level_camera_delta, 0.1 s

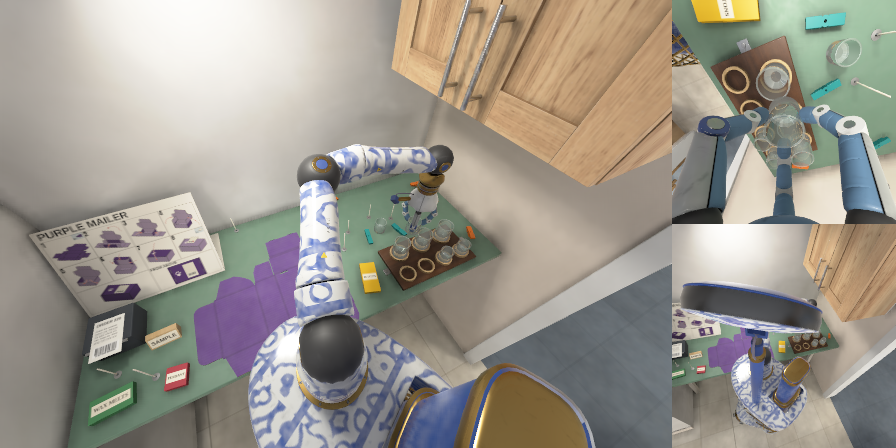R 265 639 544, 0 100 -1, 42 1 91, 40, tips 0 -28 146, 24 14 146, -25 14 146. Base. Head -54 50. Camera 1592, 0 77 64, 100 0 0

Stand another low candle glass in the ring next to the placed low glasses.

R500500500500500500485t500511496i486492494m513492494 B500513500
